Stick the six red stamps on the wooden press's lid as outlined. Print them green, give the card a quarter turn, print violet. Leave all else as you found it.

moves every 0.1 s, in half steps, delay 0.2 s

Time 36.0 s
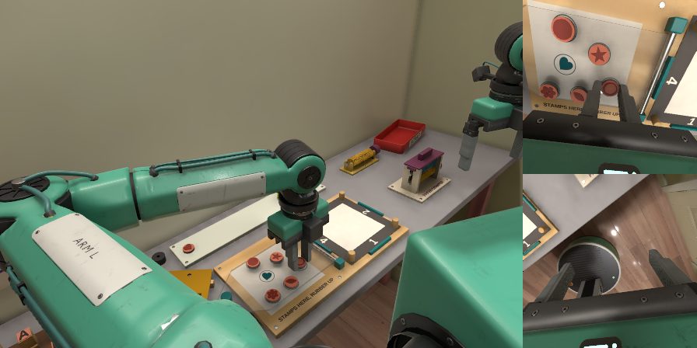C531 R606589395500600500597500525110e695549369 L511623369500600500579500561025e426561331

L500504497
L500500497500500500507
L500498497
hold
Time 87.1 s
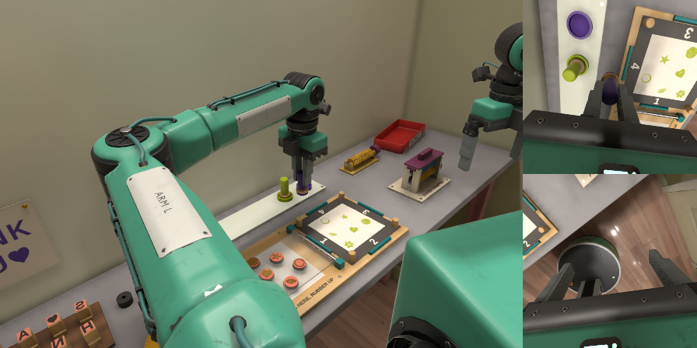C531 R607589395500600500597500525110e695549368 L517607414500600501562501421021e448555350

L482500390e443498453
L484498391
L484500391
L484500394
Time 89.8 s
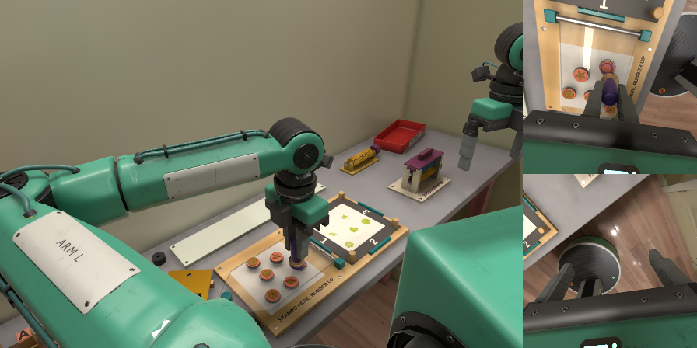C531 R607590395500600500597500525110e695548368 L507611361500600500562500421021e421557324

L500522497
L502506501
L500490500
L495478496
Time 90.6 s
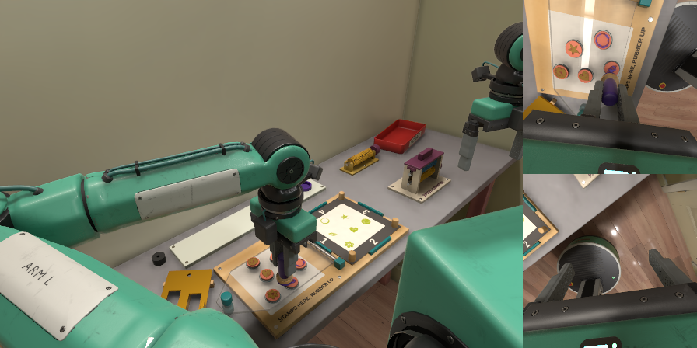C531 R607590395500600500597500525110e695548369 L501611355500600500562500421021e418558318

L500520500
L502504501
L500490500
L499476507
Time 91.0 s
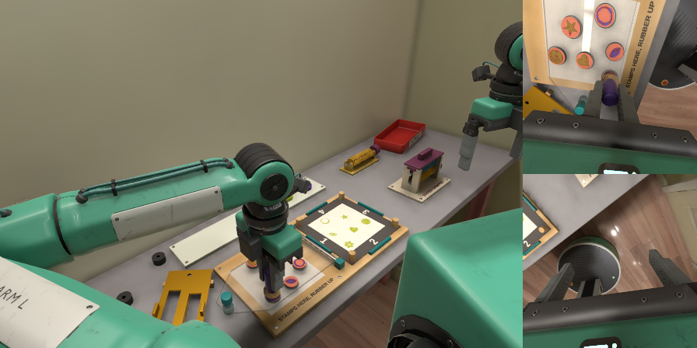C531 R606589395500600500597500525110e695548369 L497615351500600500562500421021e413559310

L492478547
L486492580
L488512561
L496524522
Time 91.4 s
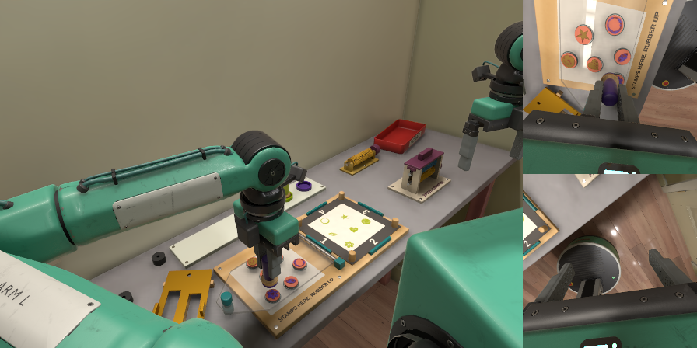C531 R606589395500600500597500525110e695549369 L496611358500600500562500421021e414558311

L498520499
L501504496
L500490497
L496476502
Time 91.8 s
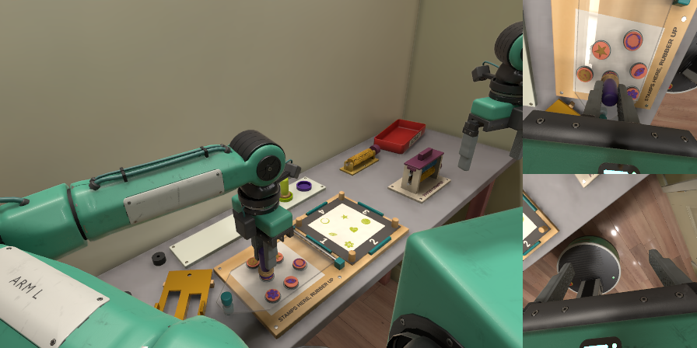C531 R606589395500600500597500525110e695548368 L495615364500600500562500421021e415560314

L474478530e498486496
L454492556e496492495
L463512545
L485524516
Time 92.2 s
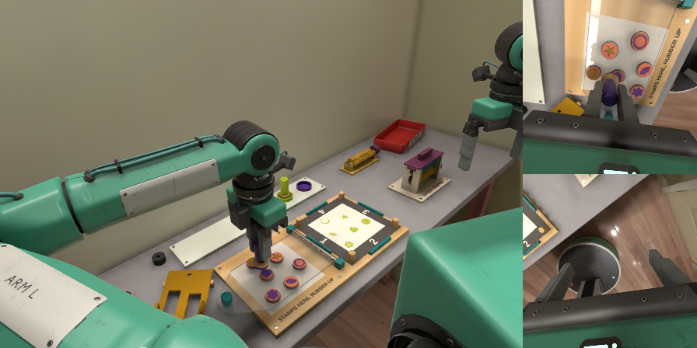C531 R606589395500600500597500525110e695548369 L491611368500600500562500421021e415558314

L500520500
L502504497
L502490497
L508476499
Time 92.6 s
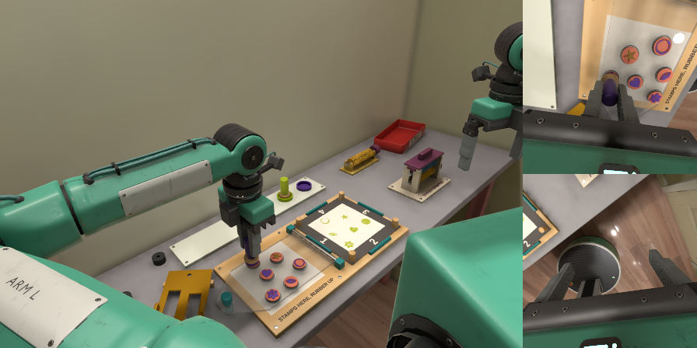C531 R606589395500600500597500525110e695548369 L488614372500600500562500421021e415559313

L548476507
L583492514
L565512510
L525524504
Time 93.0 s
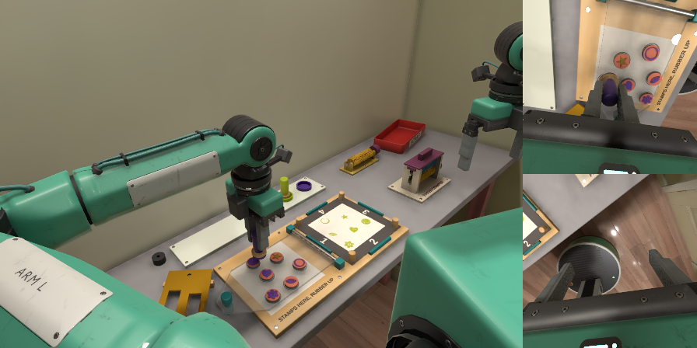C531 R606589395500600500597500525110e695548368 L497611374500600500562500421021e420558322

L500520497
hold
L498486499e500488500
L502468507
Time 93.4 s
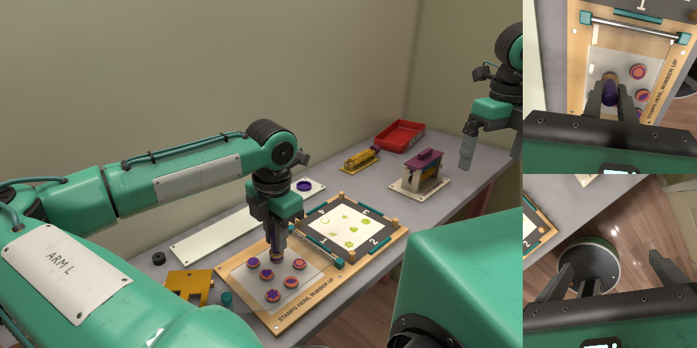C531 R606589395500600500597500525110e695548368 L500615375500600500562500421021e421560324

L513460538
L525464572
L532478596
L533492604
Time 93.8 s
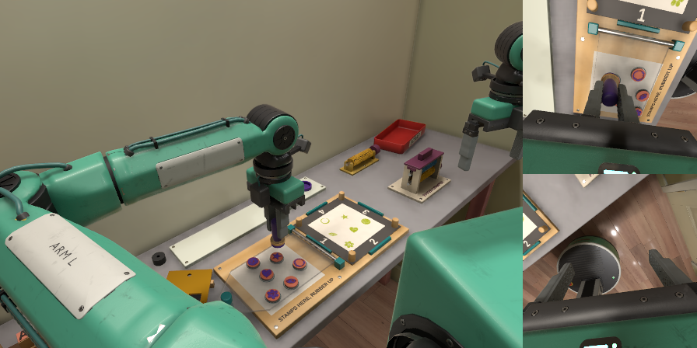C531 R606589395500600500597500525110e695548368 L503608383500600500562500421021e426556330

L535498605e567498567
Re498502503 L535498605e572494564
L536498607e579500564
L535500605e581504558
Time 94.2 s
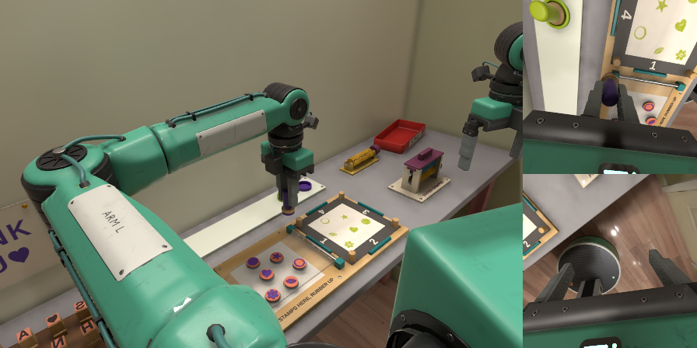C531 R606589395500600500597500525110e695548369 L510606406500600499562499421021e440555345

L533498607e590502557
L533502607e596504552
L534508603
L530520592
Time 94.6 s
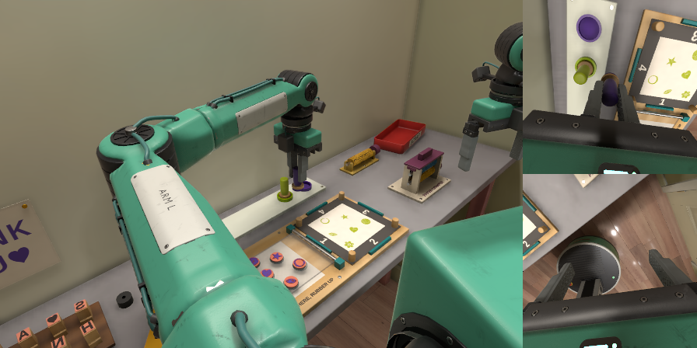C531 R607590395500600500597500525110e695549369 L518607430500600499562499421021e459555357

L517534559
L506540522
L498528503
hold
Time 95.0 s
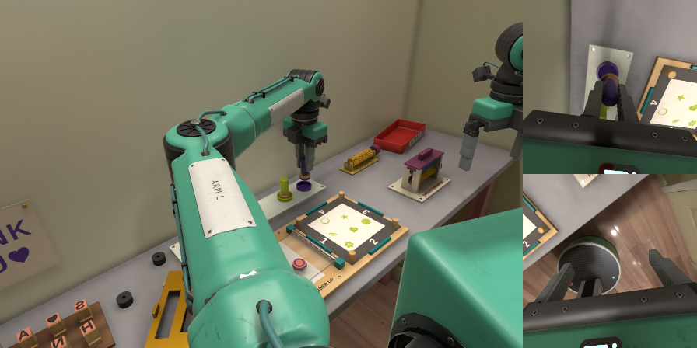C531 R607590395500600500597500525110e695549369 L523613443500600499562499421021e473560363

hold
hold
L498508499
L497516498
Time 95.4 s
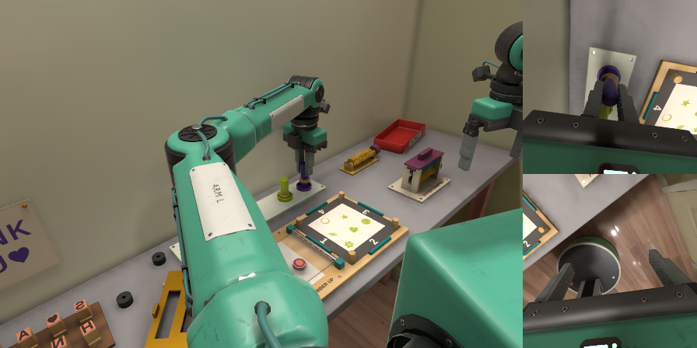C531 R607589395500600500597500525110e695549369 L522615443500600500562500421021e473560363

L497518498
L498512499500502500513
L500506497
hold
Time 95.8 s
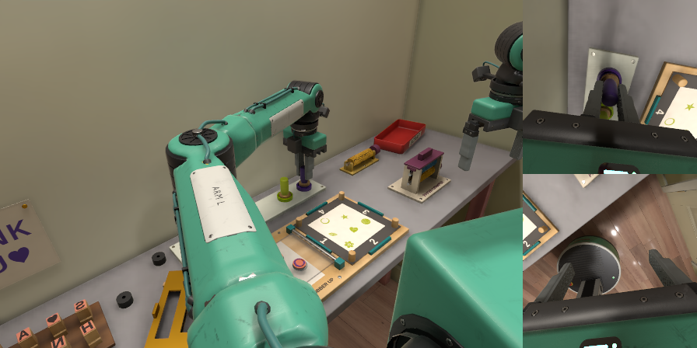C531 R607589395500600500597500525110e695549369 L522618444500600500561500421032e473562363

hold
L497496498
L497480498
L498460496500498500496e504478501
L495448486e494470498
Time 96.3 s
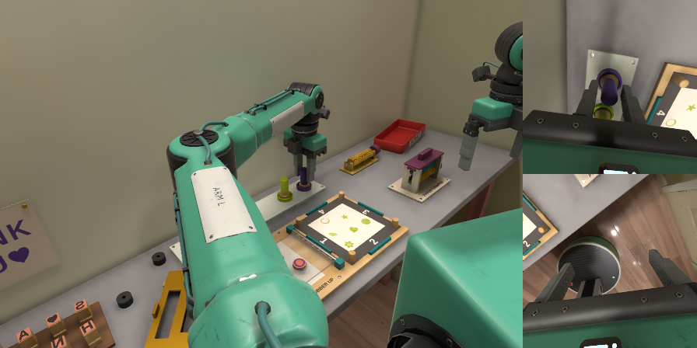C531 R607589395500600500597500525110e695549369 L522619443500600500561500421034e473563363

L488446473e473470486
L470464441
L454480413
L449494397
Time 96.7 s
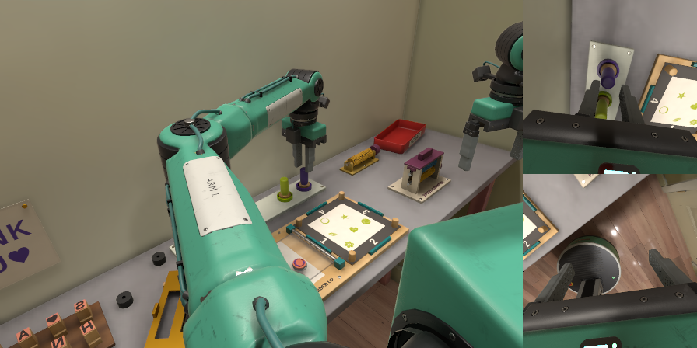C531 R607590395500600500597500525110e695549369 L520608439500600500562500421030e465556360

L448502394
L450506392e407500438
L450508395
L448508394
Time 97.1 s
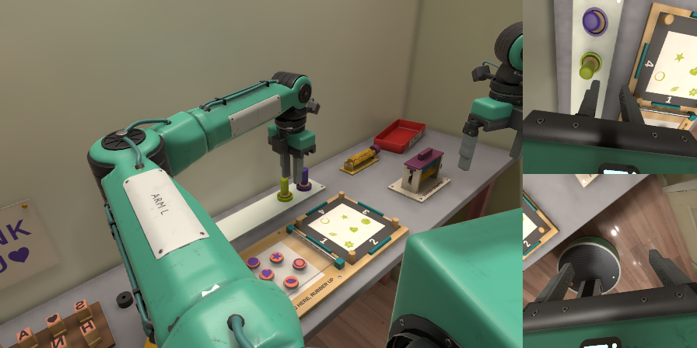C531 R606589395500600500597500525110e695549368 L510608418500600501562501421030e443556347

L450508395
L450506395
L448506394
L448508394e438504416
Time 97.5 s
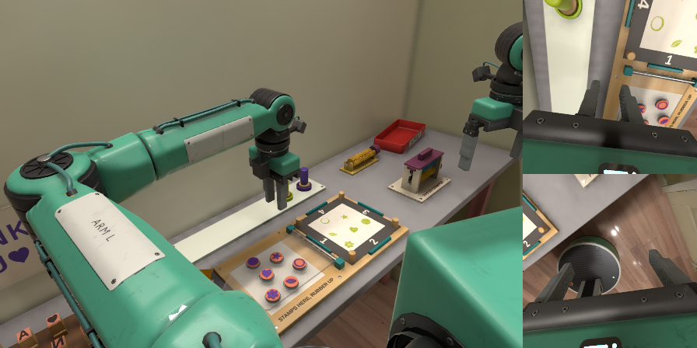C531 R606589395500600500597500525110e695549368 L499609396500600501562501421030e427557331

L450508395e442502412
L448508394e445506404
L448508394500500500500e450510398
L450510398e457508396
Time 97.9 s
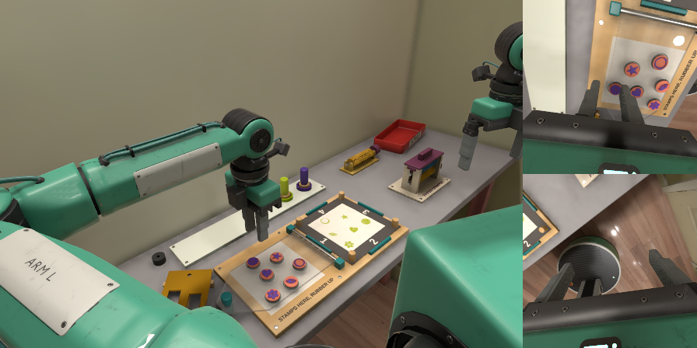C531 R606589395500600500597500525110e695548369 L489611376500600501562500421030e417558317

L455514404
L467524429
L480528457
L492518481
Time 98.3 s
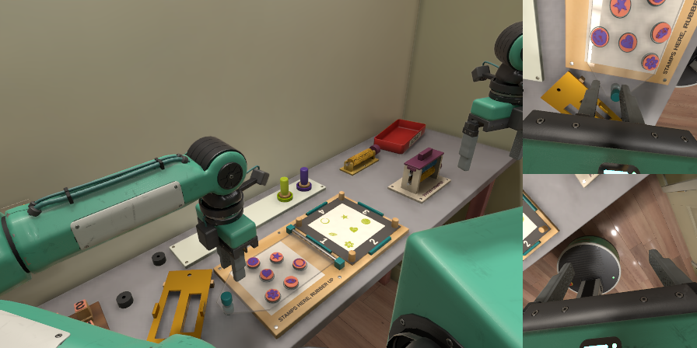C531 R606589395500600500597500525110e695549369 L478614353500600501562501421030e407560291

hold
L501498498
hold
L501502498
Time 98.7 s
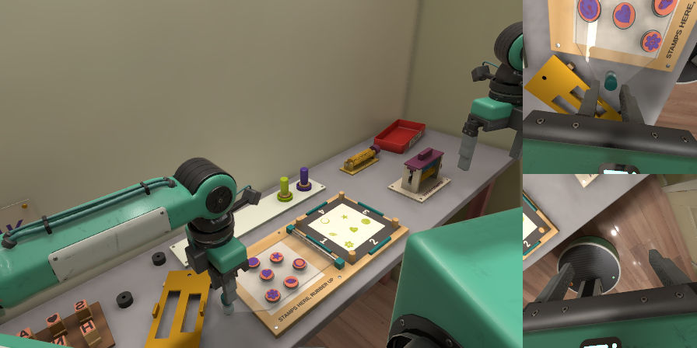C531 R606589395500600500597500525110e695549369 L476617350500600501562500421030e406561288

L504516501
L508530503498502499500
L508526503
L504514501500500500500
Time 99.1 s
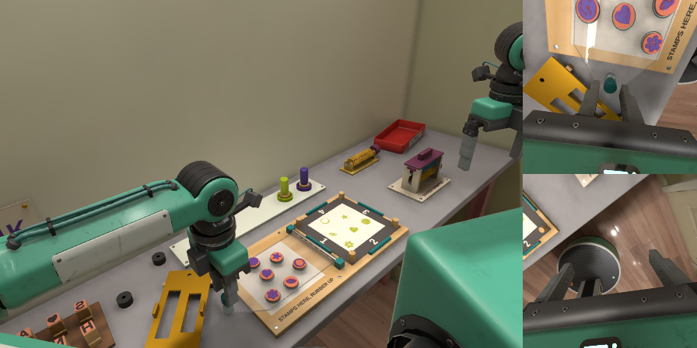C531 R606589395500600500597500525110e695549369 L477621350500600500561500421030e406563289

hold
L500500497
L500498497500500500489
hold
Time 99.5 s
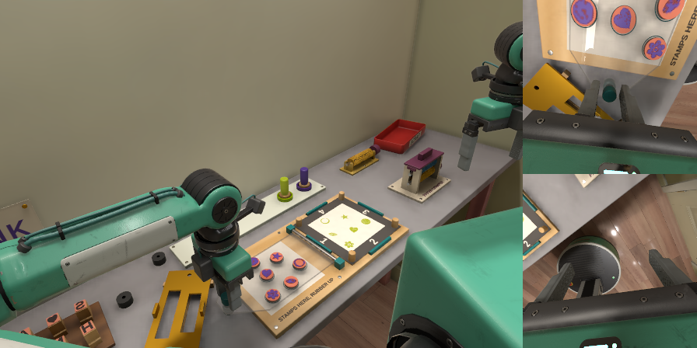C531 R606589395500600500597500525110e695549369 L478623350500600500561500421030e406563290

hold
L501498498500500500497
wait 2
L501494498500500500496
L503474500500500500508
L506446502
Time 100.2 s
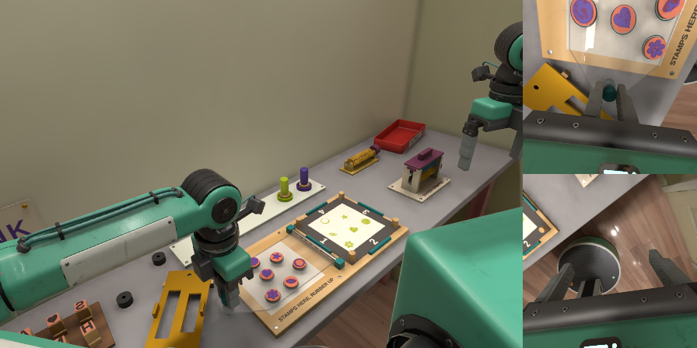C531 R606589395500600500597500525110e695549369 L477623350500600500561500421019e406563290

L513418510
L522398517503500500500
L535394527e518450549
L543398533
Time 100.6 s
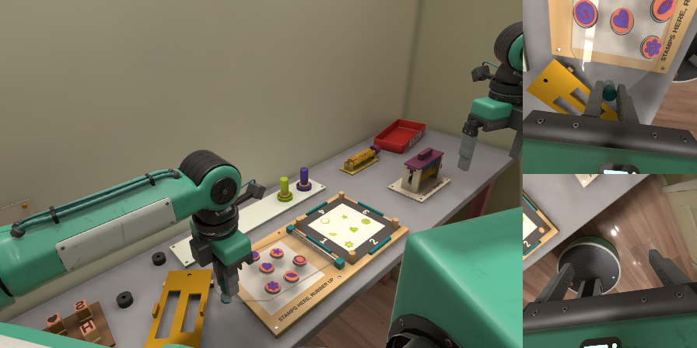C531 R606589395500600500597500525110e695549369 L478613351500600499561499421020e407560292

L554406542
L562412548
L569422554
L574434558
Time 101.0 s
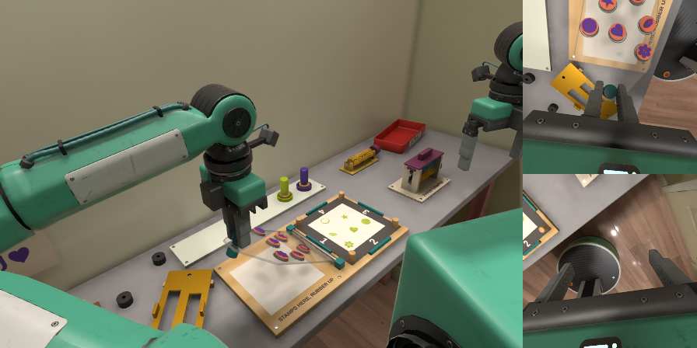C531 R606589395500600500597500525110e695549369 L488589358499600499561499421020e414547309

L580446563e562458584
L585456566e570458582
L587472568
L587482568
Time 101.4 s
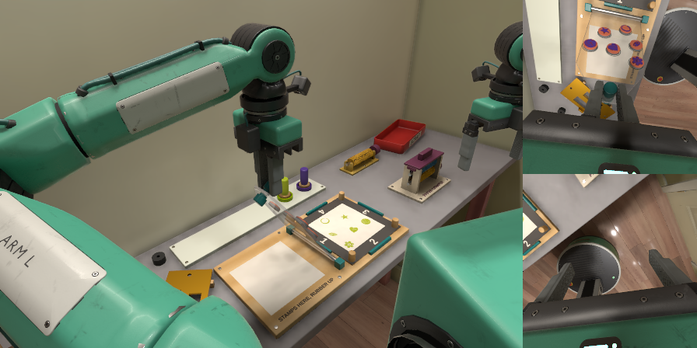C531 R606589395500600500597500525110e695549369 L504574370499600499561500421020e427537326

L574494558
L555502543
L528506522
L508506506501500498510
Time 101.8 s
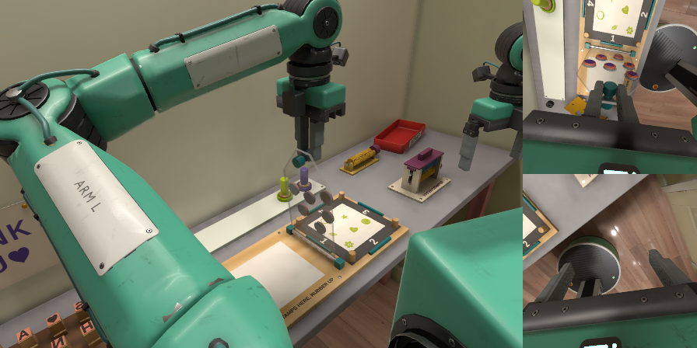C531 R607590395500600500597500525110e695549369 L519570382499600499561500421020e439534338

L498506499501500498509
hold
hold
L500492497
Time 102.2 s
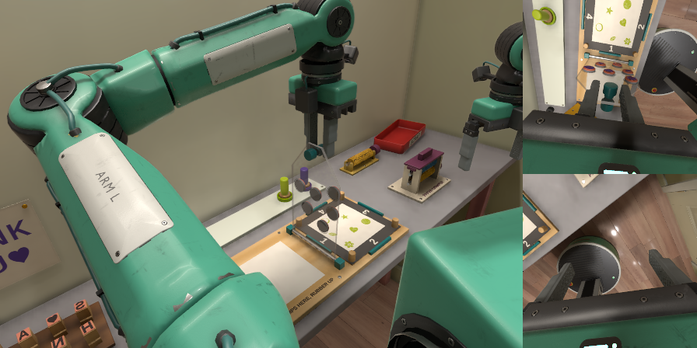C531 R606590395500600500597500525110e695549369 L523571385500600500561500421029e442534341

L500474497
L497456498
L489454489e497476488
L478464480
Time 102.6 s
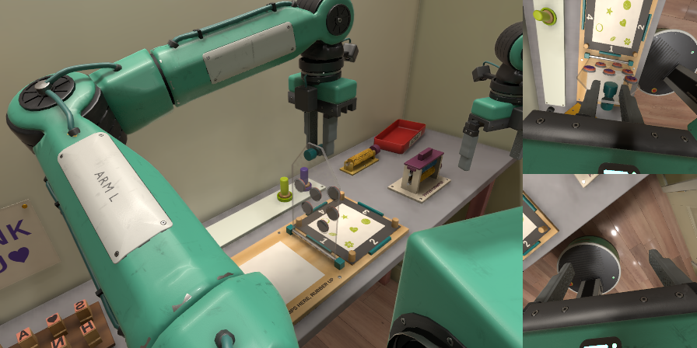C531 R607589395500600500597500525110e695549369 L523567385500600500561500421029e443532341

L470492477
L472516478
L481518485
hold
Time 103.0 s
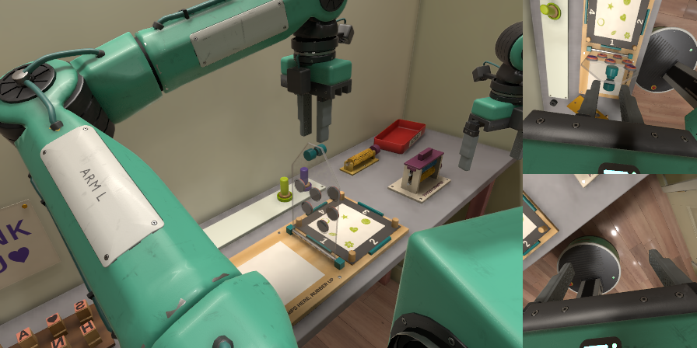C531 R607589395500600500597500525110e695549369 L518563382500600500561500421029e438531336

hold
hold
L504518498
L507534501
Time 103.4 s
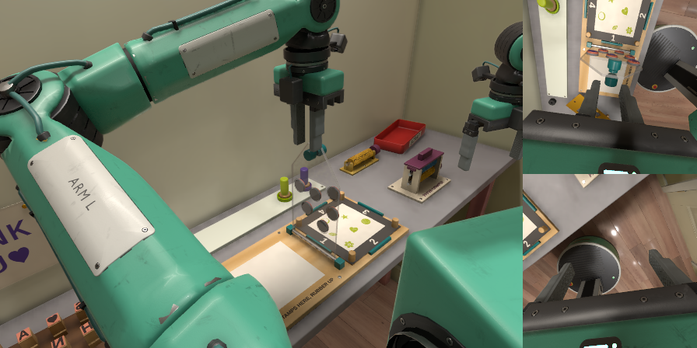C531 R607589395500600500597500525110e695549369 L517565381500600500561500421029e437532336

L506530499
L501514498500498500500
L500504497
hold
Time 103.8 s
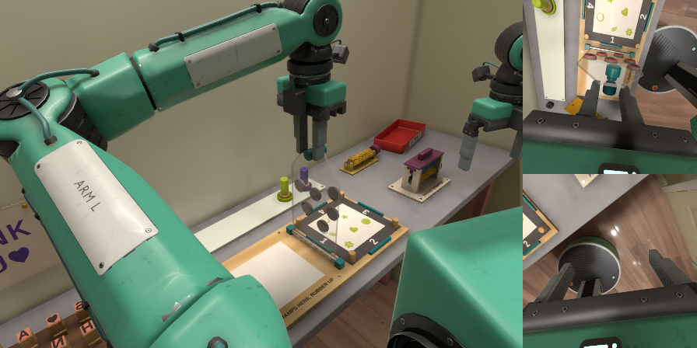C531 R606590395500600500597500525110e695549369 L518570381500600500561500421029e437534337

L500500497500500500490
hold
hold
L498498496500502500497
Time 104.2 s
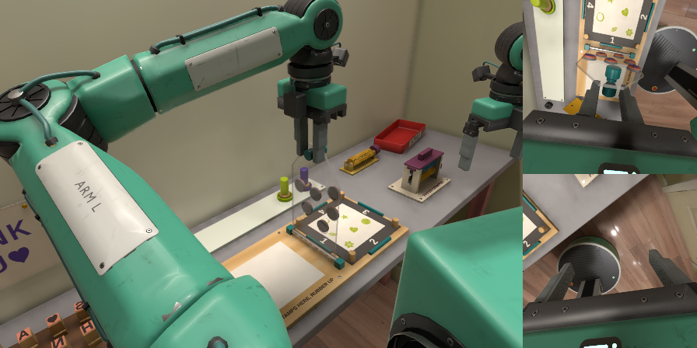C531 R606589395500600500597500525110e695549369 L518571381500600500562500421020e437535337

hold
hold
L503498500500500500508
L520500513
L542502530
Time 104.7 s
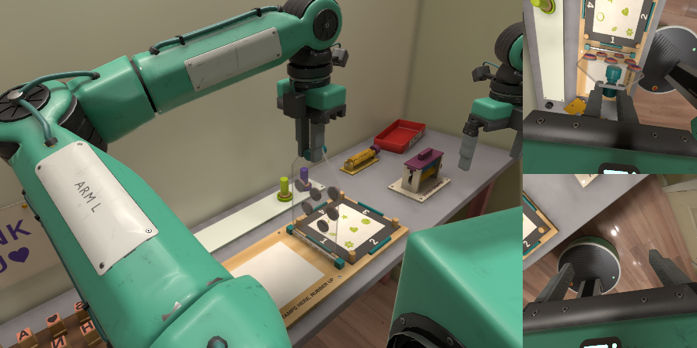C531 R606589395500600500597500525110e695549369 L518571381500600500561500421020e438535337

L566510546e562494548
L578518556
L581530558
L580542557
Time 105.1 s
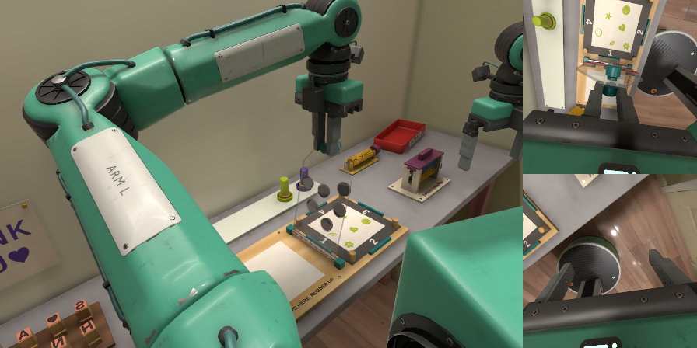C531 R606589395500600500597500525110e695549369 L530572391498600499561500421020e450533347

L577554555
L570562550e571530542
L562570544e566532536
L558578540
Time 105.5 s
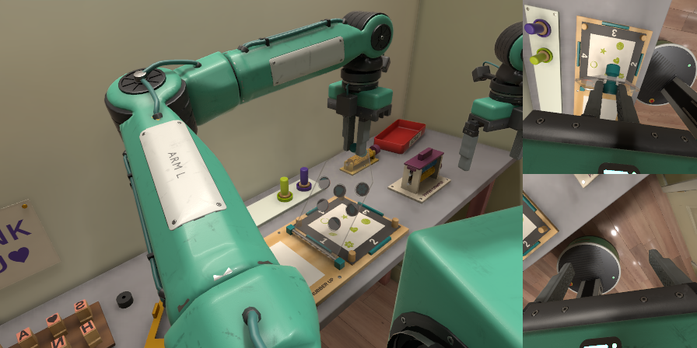C531 R607590395500600500597500525110e695549369 L546583403499600500561500421020e466538357

L550586534
L545594527
L535598520e542554520
L527600514e538552517
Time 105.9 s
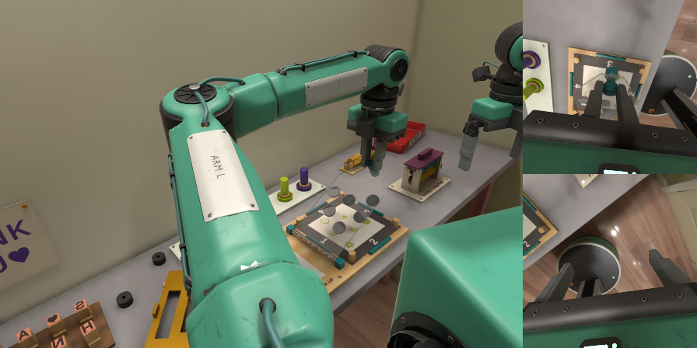C531 R607590395500600500597500525110e695549369 L557600412500600500561500421020e477547363

L516584505
L508566499
L504546495
L501530493
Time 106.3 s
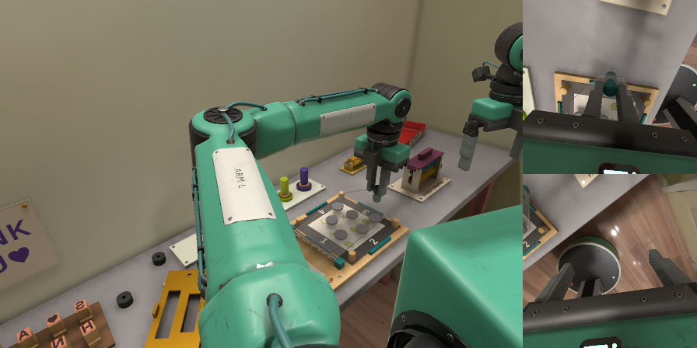C531 R607590395500600500597500525110e695549369 L562618416500600500561500421020e482557365

L501516493
L499510492
L499512492
L499510492
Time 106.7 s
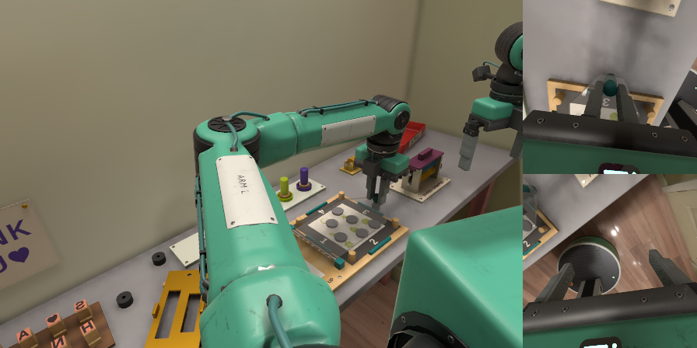C531 R607589395500600500597500525110e695549369 L562622416500600501562501421020e483559366

L499500492
L499488492
L496464489
L493440487e497466498
L485416481
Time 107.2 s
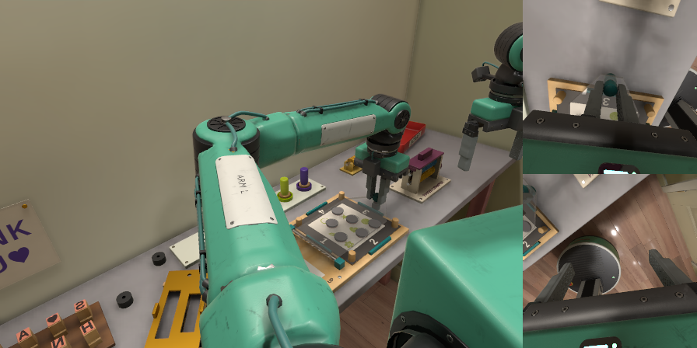C531 R607590395500600500597500525110e695549369 L562619416500600500562500421020e482558365

L477400474
L465396467
L458400462e456450478
L450408456e451450475
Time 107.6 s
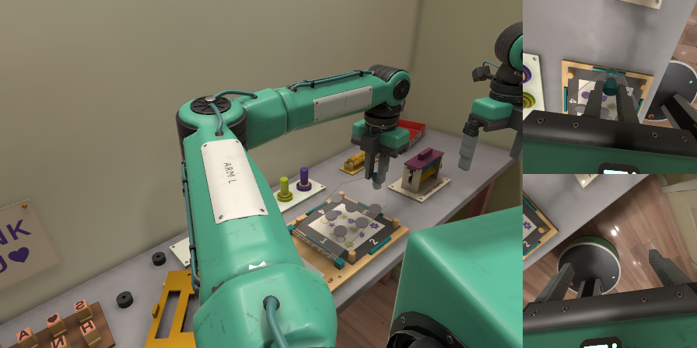C531 R606589395500600500597500525110e695549369 L557600412501600500562500421020e476547363

L442414450e447454471
L436422445
L430430440
L424440435
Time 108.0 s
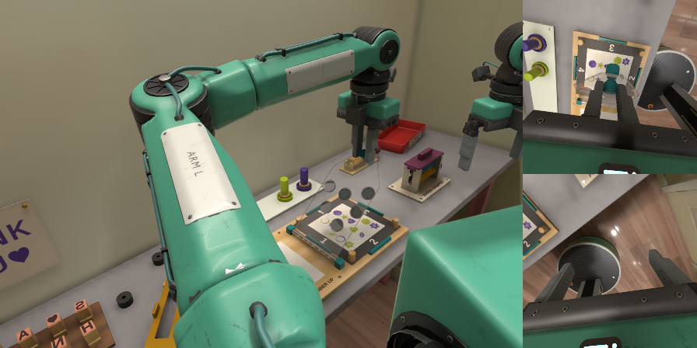C531 R607590395500600500597500525110e695549369 L545582403501600500562500421020e464538356

L420450433
L416462432e422486444
L414474431e424490441
L425484439
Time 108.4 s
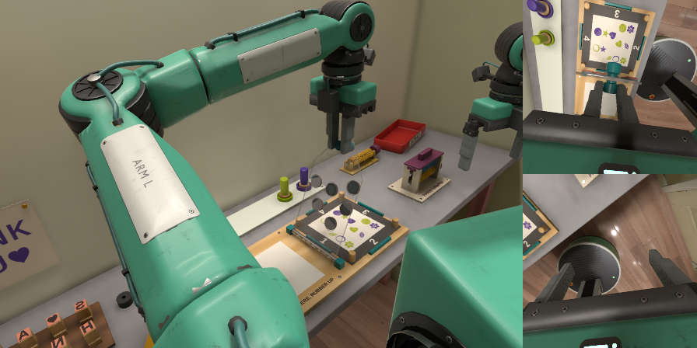C531 R606590395500600500597500525110e695549368 L529572390501600500561500421020e448534345

L444494454
L471496472
L491498488499500502510
L501498496500500500509
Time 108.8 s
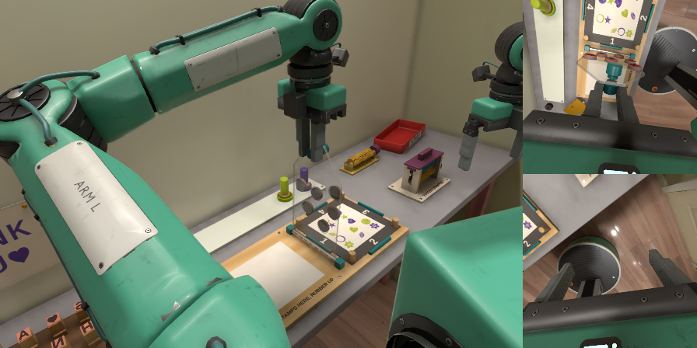C531 R606589395500600500597500525110e695549368 L517571381501600500561500421020e437534337

hold
L498498499
L498496499
L498476499
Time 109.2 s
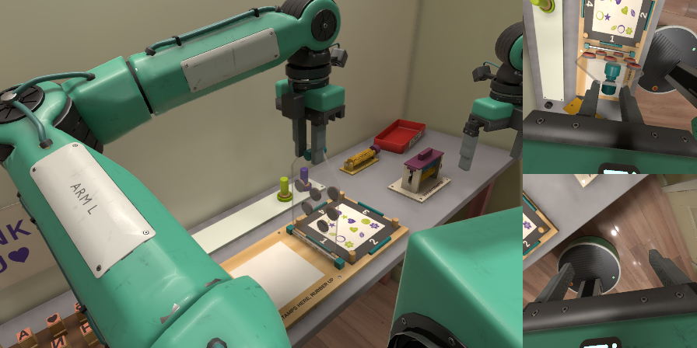C531 R607589395500600500597500525110e695549369 L517571380500600500561500421029e436535336

L500456500
L512452507
L522464514
L526494518
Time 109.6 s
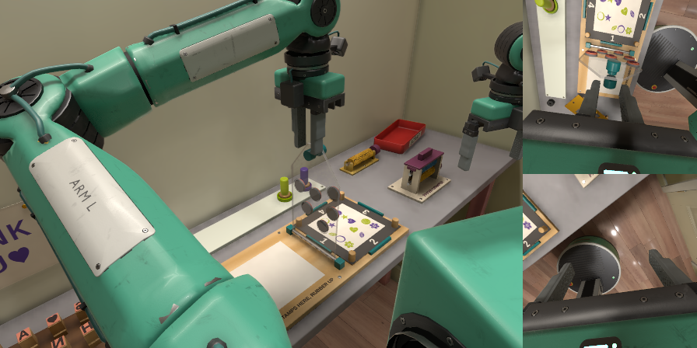C531 R606589395500600500597500525110e695549369 L518563381500600500561500421029e438531337

L525516520
L514518511
hold
hold
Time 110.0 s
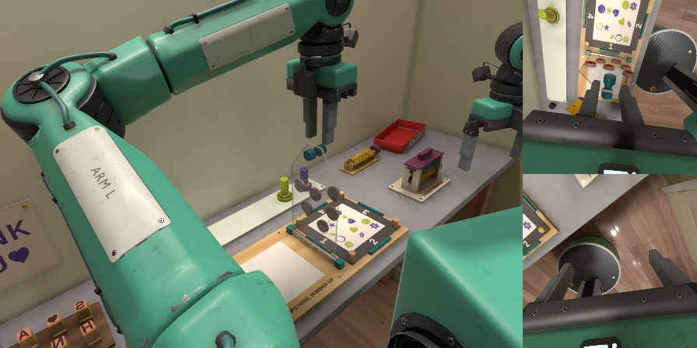C531 R607590395500600500597500525110e695549369 L523565385500600500561500421029e443532341

L500498497500500500500
L500498497
L500502497e501494498
L503518500e500504503
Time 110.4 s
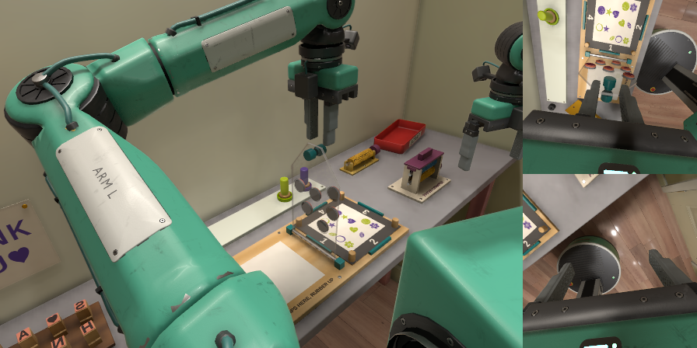C531 R606589395500600500597500525110e695549369 L523565385500600500561500421029e443532341

L504534501e501518508
L503530502
L500514500
L500504497
